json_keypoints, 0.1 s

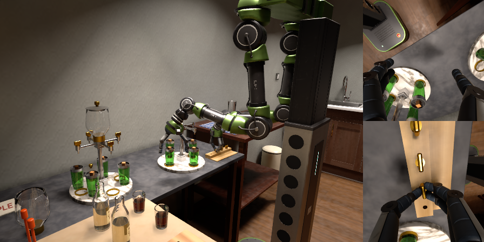R 450 -106 45, -9 0 -100, -100 3 9, 3, tips 0 -11 145, 12 9 146, -12 11 146. L 380 360 174, -1 0 -100, 57 82 0, 118, tips 0 68 145, 12 -67 146, -12 -67 146. Base. Camera -464 1181 608, 68 -70 -23, -71 -70 2
{"right": {"points": [460.4, -105.2, 164.1, 461.8, -105.9, 43.5, 438.5, -105.2, 45.5], "thumb": [0.0, -10.7, 144.9], "index": [11.5, 8.9, 146.5], "middle": [-11.5, 10.8, 146.1]}, "left": {"points": [380.3, 359.5, 293.9, 419.0, 416.7, 174.0, 340.3, 303.4, 173.9], "thumb": [0.0, 68.1, 145.3], "index": [11.5, -66.8, 146.4], "middle": [-11.5, -66.9, 146.5]}, "base": [0.0, 0.0, 0.000]}

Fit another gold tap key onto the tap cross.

{"right": {"points": [460.3, -104.6, 175.7, 460.1, -105.2, 55.3, 440.2, -104.5, 57.0], "thumb": [0.0, -0.5, 141.0], "index": [11.5, 0.6, 143.0], "middle": [-11.5, 4.1, 143.7]}, "left": {"points": [379.8, 359.6, 294.1, 418.6, 416.8, 174.2, 339.9, 303.5, 174.0], "thumb": [0.0, 68.6, 146.0], "index": [11.5, -67.1, 146.1], "middle": [-11.5, -67.2, 146.1]}}
